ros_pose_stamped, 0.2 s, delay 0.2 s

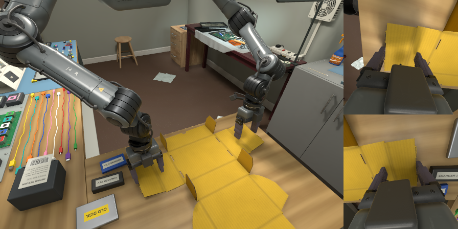R 505 -226 885, 15 3 -99, -9 -100 -4, 82. L 547 212 886, 14 -5 -99, -10 -99 4, 82. Base. Camera 847 -343 1437, -66 40 -64, 53 85 0
right_pose: {position: {x: 0.5050, y: -0.2258, z: 0.8853}, orientation: {x: -0.996, y: 0.046, z: -0.073, w: 0.016}}
right_gripper: {position: 0.0817}
left_pose: {position: {x: 0.5468, y: 0.2117, z: 0.8861}, orientation: {x: 0.996, y: -0.051, z: 0.069, w: 0.023}}
left_gripper: {position: 0.0818}
base: {forward: 0.0000, left: 0.0000, turn_left: 0.000}

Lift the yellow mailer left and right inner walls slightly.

right_pose: {position: {x: 0.5050, y: -0.2187, z: 0.8929}, orientation: {x: -0.996, y: 0.047, z: -0.071, w: 0.028}}
right_gripper: {position: 0.0802}
left_pose: {position: {x: 0.5462, y: 0.2052, z: 0.8922}, orientation: {x: 0.996, y: -0.050, z: 0.068, w: 0.034}}
left_gripper: {position: 0.0804}
base: {forward: -0.0001, left: -0.0001, turn_left: 0.000}
